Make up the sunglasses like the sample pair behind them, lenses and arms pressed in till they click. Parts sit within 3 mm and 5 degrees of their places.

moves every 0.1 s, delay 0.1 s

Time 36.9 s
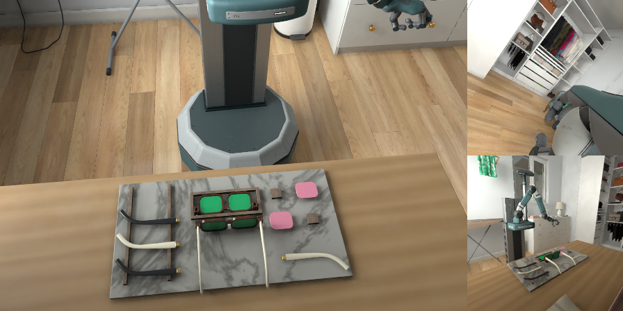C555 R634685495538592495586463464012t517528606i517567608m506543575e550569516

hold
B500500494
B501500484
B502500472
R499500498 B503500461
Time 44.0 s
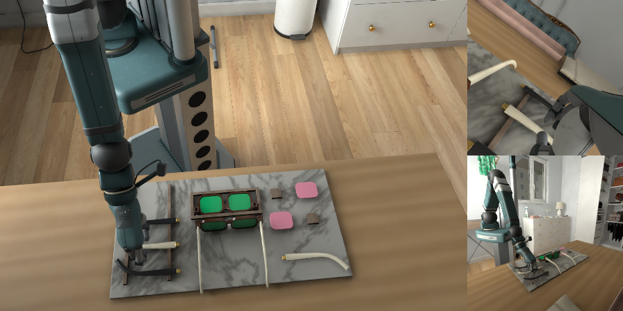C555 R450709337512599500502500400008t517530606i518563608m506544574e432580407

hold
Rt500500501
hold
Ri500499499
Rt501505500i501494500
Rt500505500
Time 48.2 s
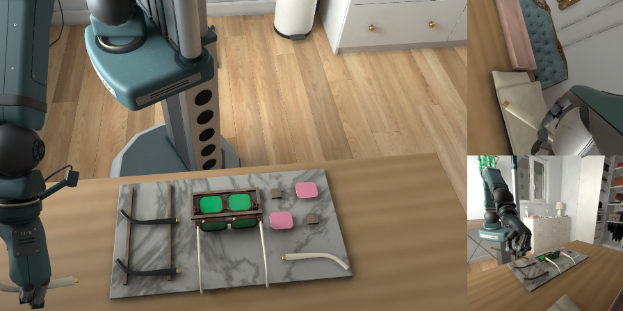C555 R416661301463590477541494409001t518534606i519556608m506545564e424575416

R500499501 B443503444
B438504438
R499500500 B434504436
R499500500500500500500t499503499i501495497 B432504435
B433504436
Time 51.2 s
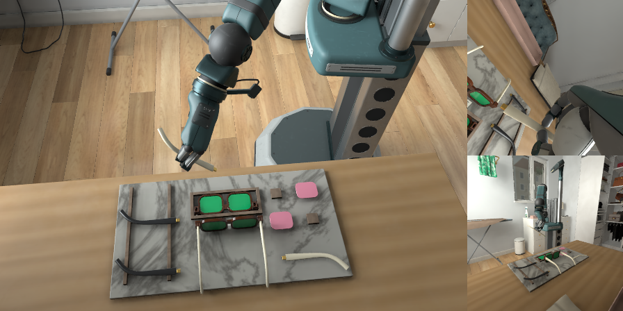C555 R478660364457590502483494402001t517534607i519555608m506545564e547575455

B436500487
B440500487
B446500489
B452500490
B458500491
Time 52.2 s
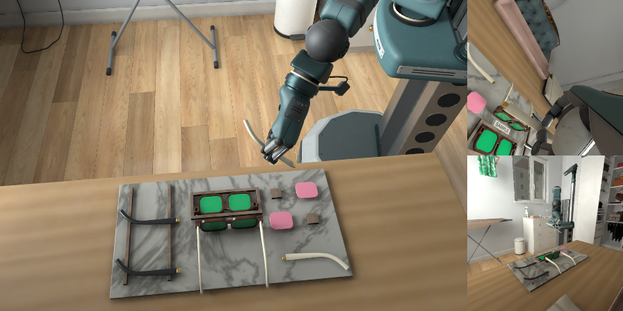C555 R516660367457590504477494403001t518534607i519555608m506545564e595575453

hold
hold
hold
hold
R488508497502496505500
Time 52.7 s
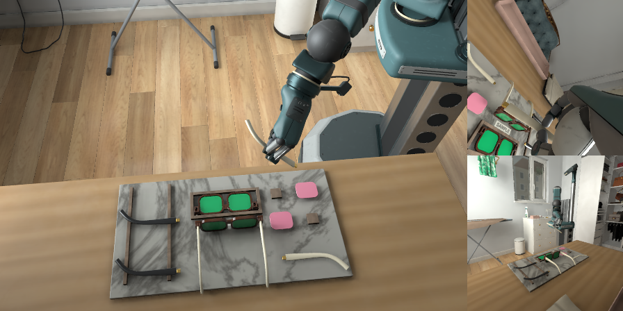C555 R517660367457590504477494403001t518534607i519555608m506545564e595575453

R476516494505492510500
R467523491508489514500
R464524491508487516500
R462525491509487517500
R461526491509487517500
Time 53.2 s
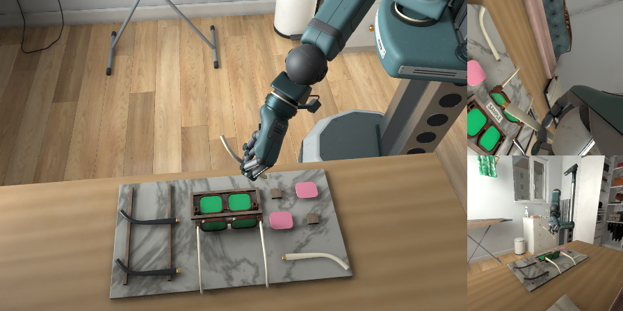C555 R499671363436576505496504400001t518534607i519555608m506545564e585587446

R460527491510487518500
R461527492510488517500
R463526492508490515500
R467525493506493512500
R473522492504496508500
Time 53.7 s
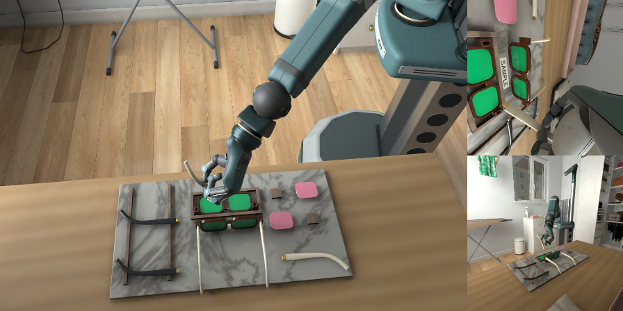C555 R480683359418557503511520403001t518534607i519555608m506545564e576603440

R480518492502498504500
R486512493
R491508494
hold
hold
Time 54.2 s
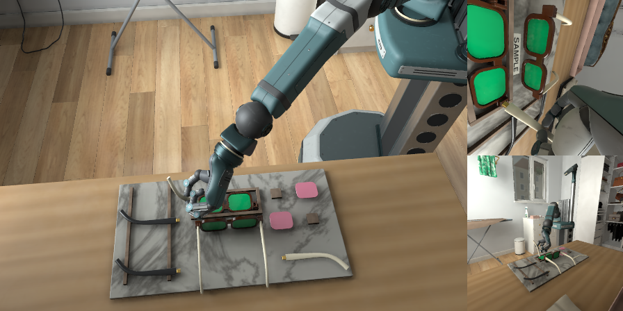C555 R471690356415553502512524404001t518534607i519555608m506545564e570619437

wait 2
R500500500
hold
R499500499
R497501496
R496502495501499500500t500505497i501497498
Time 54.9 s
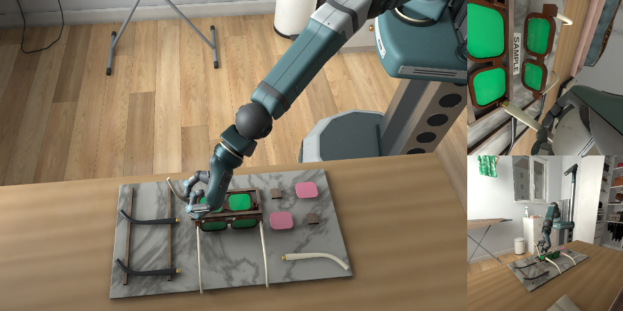C555 R471690356415553502512524404001t518534607i519555608m506545564e570619437

R496504496
R496504497500500500500
R497504498
R497502498
R498502498
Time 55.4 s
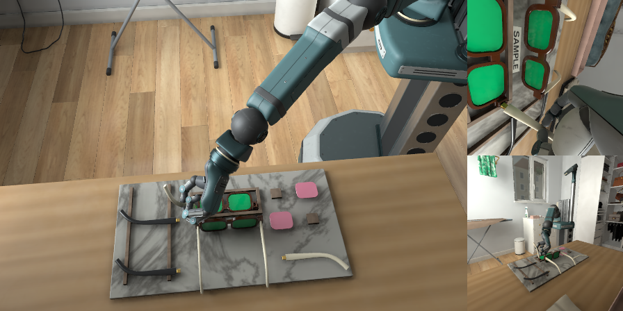C555 R469692353415553502513525404001t518534606i519556608m506545564e569626436

hold
hold
R500500500
hold
hold
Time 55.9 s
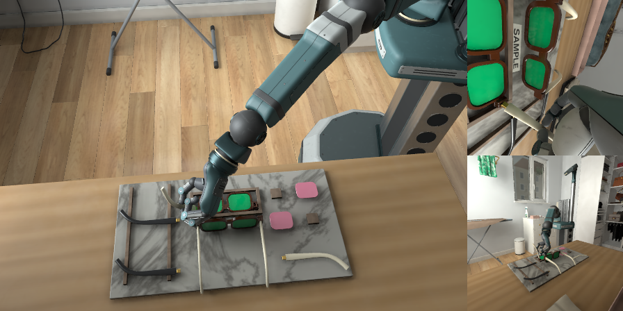C555 R469693353415553502513525404001t517534606i519556608m506545564e569628436

R501498503494501503500
R503497505489502507500
R506496507488501509500
R507498507489501511500
R507498507489500511500
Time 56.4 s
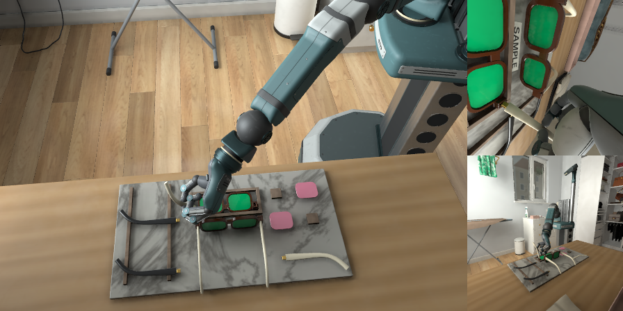C555 R470691355410544497509512401001t517534606i519556608m506545564e570619437

R507499508489500511500
R507500508489500511500
R507502508490500512500
R507502508490500512500
R507502507490500511500
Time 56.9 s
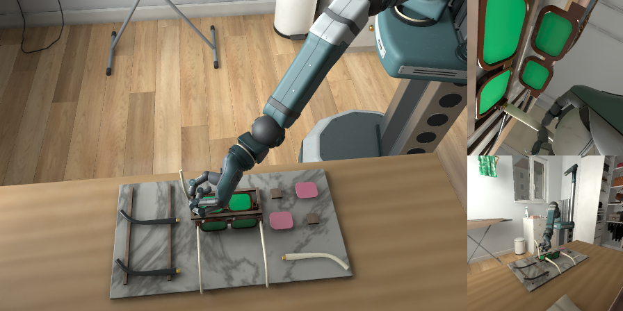C555 R474691358403523491508495400001t517534606i519556608m506545564e570619437

R504501505493500507500
R501501502
hold
hold
Rt500502499
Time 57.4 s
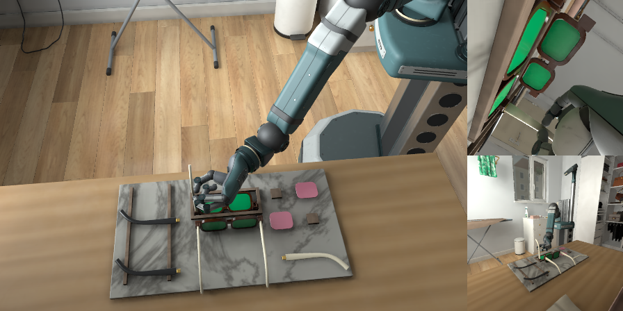C555 R475691360402514489509487401001t517534606i519556608m506545564e570621437

Rt500501500i500499500
Rt500499500i500501500
Rt500496500i500504500
Rt500494501i499506500
Rt499491500i498512500m500499505
Rm500499507
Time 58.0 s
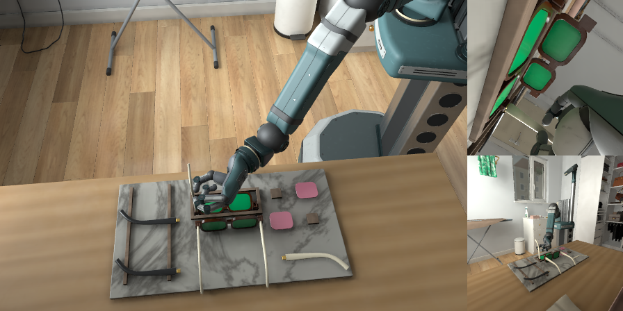C555 R475691360402514489509487401008t517529607i519561608m506545564e570621437

Rm500499507
Rt500499500m500500505
Rm500500503
Rm500500502
hold
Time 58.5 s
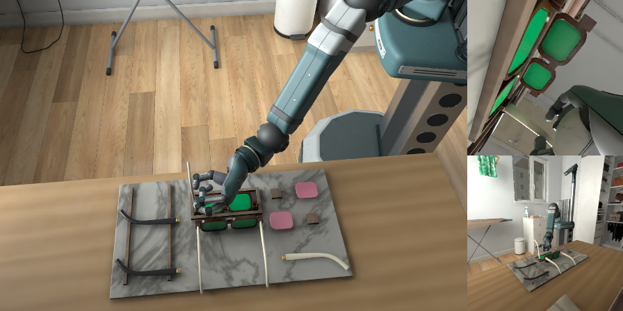C555 R475691360402514489509487401017t517524606i517569608m506543573e570621437

R503499500m500500501
R515493502499499498500
R525486504497498495500
R524477504491499486500
R516473503485502476500
R507473502482504471500
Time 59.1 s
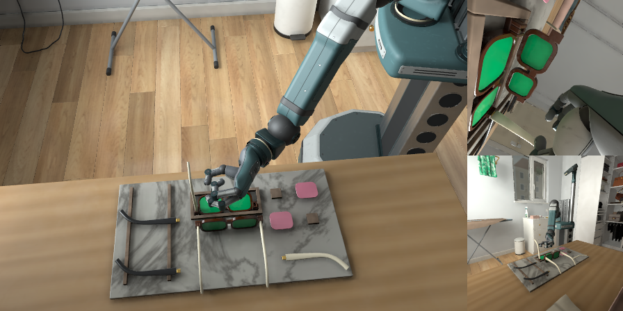C555 R483686361403523487509481402017t517524606i517569608m506543574e573611438

R501476502480505471500
R496479501479507471500
R493482501479508471500
R490484502479509473500
R487486503479510474500
